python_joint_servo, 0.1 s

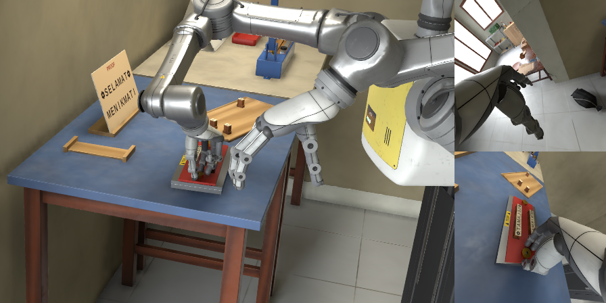R joints 81 50 -96 99 -82 100 14, 467 -222 45, 0 1 -100, -64 -77 -1, 30, tips 15 28 134, 26 74 136, 7 73 135, -11 43 71. L joints 34 134 -26 144 95 -40 53, 446 400 333, 0 0 -100, -100 0 0, 104, tips 9 10 133, 25 -112 135, 6 -113 135, -11 -113 131. Torso joints 677. Base. Camera 723 1407 815, -18 -90 -40, -98 15 9
right.servo_j([1.418, 0.867, -1.676, 1.731, -1.436, 1.748, 0.247])
right.gripper.move(0.030)
right.move_thumb(0.015, 0.028, 0.134)
right.move_index(0.026, 0.074, 0.136)
right.move_middle(0.007, 0.073, 0.135)
right.move_ring(-0.011, 0.043, 0.071)
left.servo_j([0.585, 2.339, -0.462, 2.506, 1.654, -0.702, 0.917])
left.gripper.move(0.104)
left.move_thumb(0.009, 0.010, 0.133)
left.move_index(0.025, -0.112, 0.135)
left.move_middle(0.006, -0.113, 0.135)
left.move_ring(-0.011, -0.113, 0.131)
torso.move(0.677)
base.move(0.000, 0.000, 0.000)

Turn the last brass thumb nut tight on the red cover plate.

right.servo_j([1.511, 0.842, -1.763, 1.885, -1.644, 1.726, -0.030])
right.move_thumb(0.014, 0.028, 0.134)
right.move_middle(0.007, 0.074, 0.135)
left.servo_j([0.587, 2.339, -0.460, 2.505, 1.660, -0.703, 0.914])
torso.move(0.676)
